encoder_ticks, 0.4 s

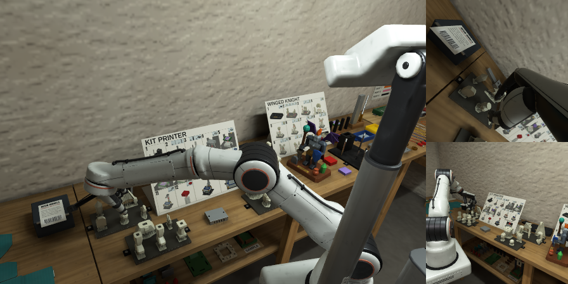R joints -68 46 64 -69 76 43, 475 613 97, 15 -31 -94, 95 30 5, 19, tips 21 38 177, 22 94 178, 9 62 106, -14 57 94, -31 56 84. Torso joints 441. Base. Camera -382 518 853, 83 -22 -51, -22 -97 6
1273,2573,2776,1259,2914,2532,19,21,38,177,22,94,178,9,62,106,-14,57,94,-31,56,84,441,0,0,2048

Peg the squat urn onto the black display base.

1272,2587,2790,1256,2892,2563,19,21,38,177,21,95,178,9,62,106,-14,57,93,-30,56,84,441,0,0,2048
